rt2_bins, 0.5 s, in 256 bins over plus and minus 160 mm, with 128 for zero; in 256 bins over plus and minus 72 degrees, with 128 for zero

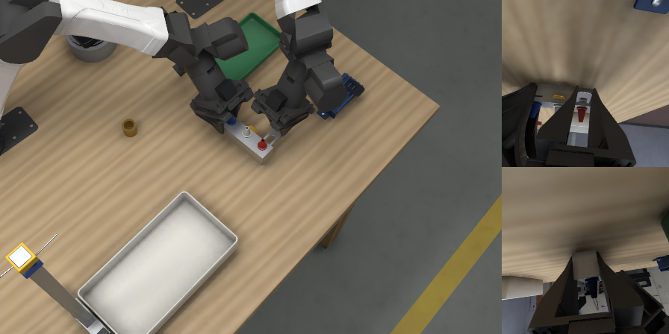R 335 76 863, 63 6 -78, -10 99 0, 32. L 421 146 883, 4 -50 -87, 100 3 3, 21. Camera 775 -315 1956, -28 30 -91, 68 74 4

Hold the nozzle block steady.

0 128 128 128 128 128 128 181 128 127 126 129 128 128 218
